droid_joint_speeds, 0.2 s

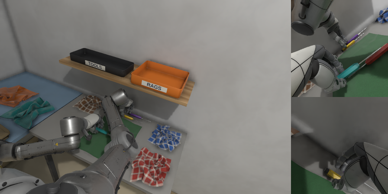R joints 56 4 -45 51 14 -63 53, 804 7 35, 0 0 -100, 100 -1 0, 28, tips 15 29 134, 25 73 135, 6 74 135, -12 74 131. L joints 19 17 -49 109 -21 -75 55, 595 63 46, 31 3 -95, -95 6 -31, 13, tips 16 -36 134, 25 -65 135, 6 -65 135, -12 -62 131. Torso joints 760. Base. Camera 62 -352 752, 78 25 -57, 38 -91 13

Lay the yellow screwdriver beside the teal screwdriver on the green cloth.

[0.03, -0.09, -0.03, -0.17, -0.02, 0.09, 0.04, 0.78, 0.001, -0.002, 0.000, 0.000, -0.001, 0.000, 0.005, -0.002, 0.000, 0.000, 0.000, 0.000, -0.04, -0.06, -0.03, -0.10, -0.10, 0.02, 0.08, 1.00, 0.000, 0.000, 0.000, 0.000, 0.000, 0.000, 0.000, 0.000, 0.000, 0.000, 0.000, 0.000, 0.000, 0.000, 0.000, 0.00]
